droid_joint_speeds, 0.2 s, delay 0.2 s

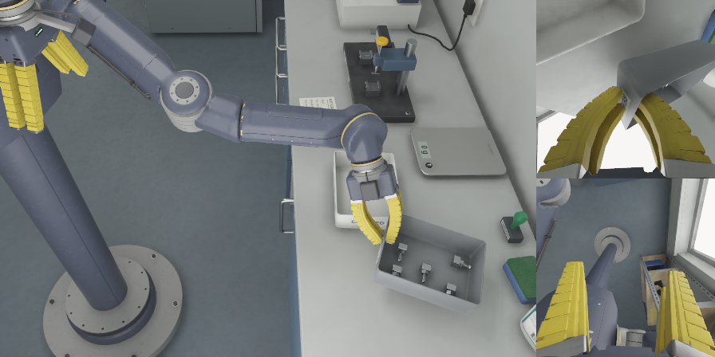R joints 113 29 -68 125 -100 130 -134, 351 -101 441, 0 0 -100, 19 -98 0, 110. L joints 73 -20 67 42 122 83 53, 898 103 95, 47 -38 -80, 88 27 39, 3. Camera 904 -483 940, -27 58 -77, 91 42 -1

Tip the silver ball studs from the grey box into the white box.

[0.00, 0.00, 0.00, 0.00, 0.00, 0.00, 0.00, 0.00, 0.04, 0.13, -0.15, 0.15, -0.11, 0.56, -0.98, 1.00]
